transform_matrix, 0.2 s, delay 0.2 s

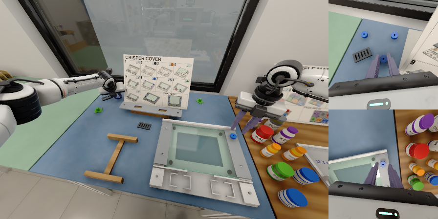R 442 -321 96, 0 0 -100, -46 -89 0, 34. L 752 338 21, 54 18 -82, 30 -95 -1, 25. Base. Camera 151 2 498, 71 2 -71, 2 -100 0
right matrix: 0.888 -0.459 0.002 0.442 -0.459 -0.888 -0.003 -0.321 0.003 0.002 -1.000 0.096; gripper: 0.034
left matrix: 0.782 0.304 0.544 0.752 0.246 -0.953 0.179 0.338 0.573 -0.006 -0.820 0.021; gripper: 0.025
base: 0.000 0.000 0.000

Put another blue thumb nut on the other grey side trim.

left matrix: 0.746 0.415 0.521 0.736 0.339 -0.910 0.239 0.324 0.573 -0.002 -0.820 0.091; gripper: 0.000
